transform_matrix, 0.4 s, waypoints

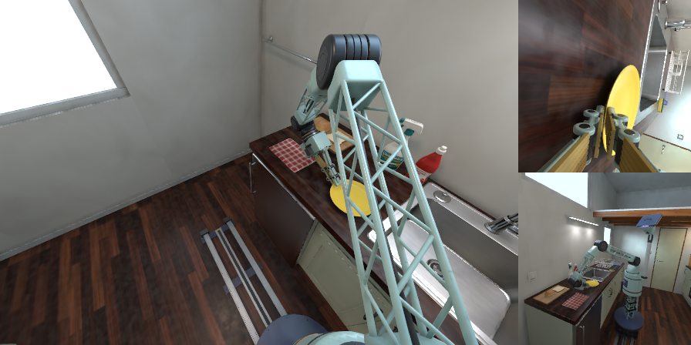R 718 73 195, -52 -67 -53, -32 -42 85, 4. Base. Head 19 48. Camera 55 235 907, 63 21 -75, 32 -95 0
matrix: 0.789 -0.325 -0.522 0.718 -0.615 -0.418 -0.669 0.073 -0.001 0.849 -0.529 0.195; gripper: 0.004
base: 0.000 0.000 0.000
head: 0.329 0.844

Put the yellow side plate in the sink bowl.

matrix: 0.789 -0.325 -0.521 0.718 -0.614 -0.419 -0.669 0.074 -0.001 0.848 -0.531 0.199; gripper: 0.000
